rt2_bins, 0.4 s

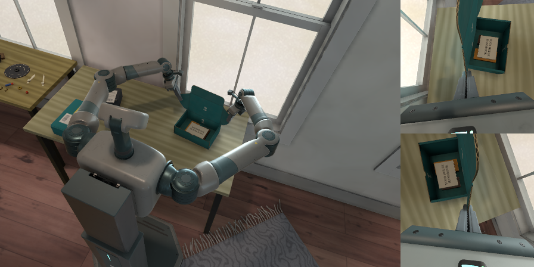R 760 -233 952, 10 22 -97, 92 -39 0, 2. L 785 107 951, 11 -40 -91, -97 -26 0, 2. Base. Camera -386 -384 2178, 61 17 -77, 39 -92 11

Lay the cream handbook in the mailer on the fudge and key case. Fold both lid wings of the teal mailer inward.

0 113 143 128 127 128 28 255 109 113 128 128 127 229 255 128 128 128
